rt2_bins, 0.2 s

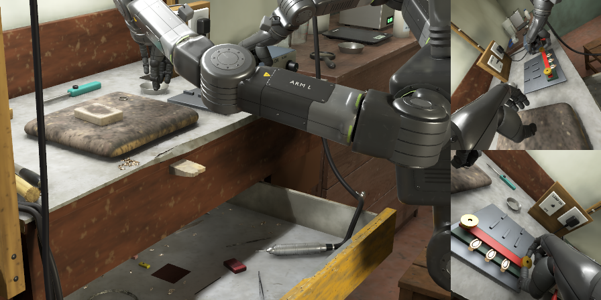R 547 -231 960, 2 -4 -100, 99 -14 2, 10, tips 17 29 106, 18 64 108, 7 45 63, -10 43 56, -22 41 51. L 650 29 1008, 0 0 -100, -20 98 0, 39, tips 15 -20 124, 21 -74 126, 4 -75 125, -13 -75 122, -28 -76 110. Base. Camera -160 1397 1458, 40 -84 -36, -90 -44 2

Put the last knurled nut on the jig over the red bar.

0 128 128 128 128 128 128 255 128 125 128 128 130 129 128 128 128 128 128 128 128 128 128 128 128 128 128 128 128 150 128 128 128 128 128 128 128 128 128 128 128 128 128 128 128 128 128 128
